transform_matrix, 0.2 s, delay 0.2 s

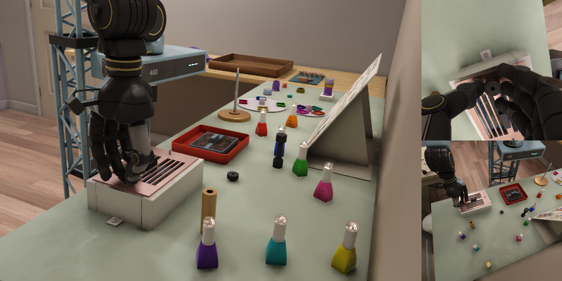R 462 -464 98, -2 1 -100, -97 24 2, 22, tips 0 -22 175, 30 16 177, 0 23 178, -30 16 177. Camera 921 -913 407, -49 79 -36, 84 54 6
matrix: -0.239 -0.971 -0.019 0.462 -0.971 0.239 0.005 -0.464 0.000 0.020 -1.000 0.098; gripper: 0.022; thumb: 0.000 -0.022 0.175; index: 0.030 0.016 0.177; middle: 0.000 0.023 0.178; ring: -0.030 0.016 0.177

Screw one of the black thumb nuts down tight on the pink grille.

matrix: -0.484 -0.875 -0.017 0.463 -0.875 0.484 0.010 -0.463 0.000 0.020 -1.000 0.094; gripper: 0.007; thumb: 0.000 -0.017 0.173; middle: 0.000 0.015 0.176
